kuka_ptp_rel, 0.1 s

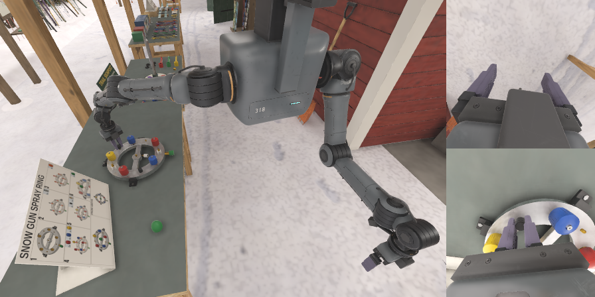R joints 101 121 124 40 54 28 66, -356 -696 58, 0 0 -100, -54 84 1, 19. L joints 20 -1 -6 82 4 -102 1, 542 206 48, 0 0 -100, 0 -100 0, 94. Torso joints 531. Base. Camera 641 -354 832, -70 18 -69, 28 96 -3

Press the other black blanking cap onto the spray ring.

R: PTP_REL {A1 0.89, A2 0.42, A3 -0.06, A4 -0.67, A5 -0.67, A6 0.41, A7 -0.25}
R: GRIP(0.0)
